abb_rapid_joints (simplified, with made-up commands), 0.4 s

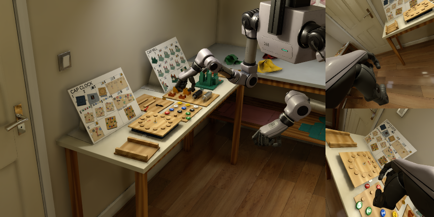R joints -8 4 131 -15 -89 27, 388 -333 180, 1 0 -100, 87 -50 1, 13, tips 15 26 108, 23 66 110, 5 43 74, -11 40 66, -27 38 59. L joints -9 39 127 45 -73 -7, 420 330 173, 0 0 -100, -87 50 0, 28, tips 16 -17 109, 24 -76 110, 5 -43 74, -11 -40 65, -27 -38 59. Torso joints 619. Base. Camera 1546 1363 1037, -47 -78 -42, -86 51 0
T_ROB_R: MoveAbsJ [-8.5,3.7,130.9,-15.0,-89.4,27.4], v10, fine, tool0;
T_ROB_R: g_MoveTo 13.5;
T_ROB_R: Set_thumb [15.4,26.4,108.3];
T_ROB_R: Set_index [22.6,66.3,109.7];
T_ROB_R: Set_middle [5.0,43.4,74.1];
T_ROB_R: Set_ring [-11.3,39.8,65.6];
T_ROB_R: Set_little [-27.0,37.6,59.2];
T_ROB_L: MoveAbsJ [-9.0,38.9,126.5,45.4,-72.6,-6.7], v10, fine, tool0;
T_ROB_L: g_MoveTo 27.8;
T_ROB_L: Set_thumb [15.8,-16.7,108.5];
T_ROB_L: Set_index [23.6,-76.0,109.9];
T_ROB_L: Set_middle [5.0,-43.1,73.9];
T_ROB_L: Set_ring [-11.3,-40.3,65.5];
T_ROB_L: Set_little [-27.0,-37.5,59.2];
Set_torso [618.6];
Set_base [0.0,0.0,0.0];

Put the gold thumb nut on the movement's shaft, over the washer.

T_ROB_R: MoveAbsJ [-15.7,3.1,135.7,-15.4,-87.6,27.9], v100, fine, tool0;
T_ROB_R: g_MoveTo 13.3;
T_ROB_R: Set_index [23.0,66.3,109.7];
T_ROB_R: Set_middle [5.0,43.4,74.2];
T_ROB_R: Set_ring [-11.5,39.9,65.1];
T_ROB_R: Set_little [-27.2,37.3,59.0];
T_ROB_L: MoveAbsJ [-9.2,39.0,126.6,45.2,-72.5,-6.6], v10, fine, tool0;
T_ROB_L: g_MoveTo 27.6;
T_ROB_L: Set_thumb [15.9,-17.5,108.4];
T_ROB_L: Set_index [24.1,-76.0,109.9];
T_ROB_L: Set_middle [5.0,-43.1,74.0];
T_ROB_L: Set_ring [-11.5,-40.3,65.6];
T_ROB_L: Set_little [-27.3,-37.7,59.1];
Set_base [0.2,0.0,0.0];
